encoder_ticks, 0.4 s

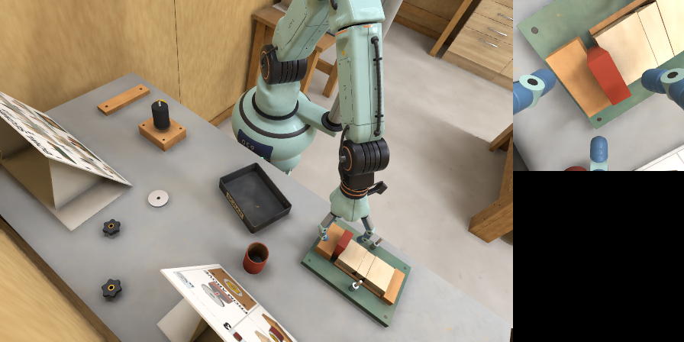R joints -48 20 114 5 30 18, 288 383 964, 2 23 -97, 90 41 11, 82, tips 0 -49 146, 42 25 146, -42 25 146. Torso joints 280. Base. Camera 757 289 1609, -59 -22 -77, -51 85 16
1503,2279,3348,2105,2389,2252,82,0,-49,146,42,25,146,-42,25,146,280,0,0,2048

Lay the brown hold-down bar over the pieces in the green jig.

1633,2142,3498,2144,2415,2020,82,0,-49,146,42,24,146,-42,25,146,280,0,0,2048
